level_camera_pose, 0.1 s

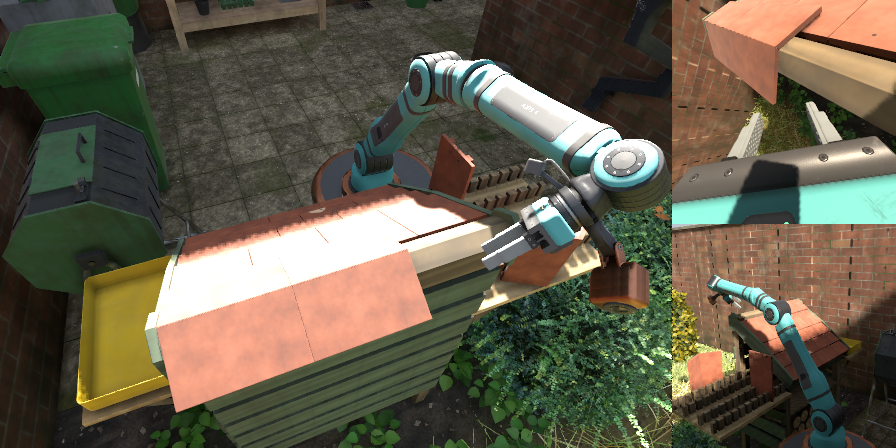R 262 524 392, -73 68 -12, 33 49 81, 59. Base. Camera 1630, 0 75 66, 100 0 0
R566631348427568488533549581059 B500500500

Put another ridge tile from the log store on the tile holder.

R552638341420559494540561569059
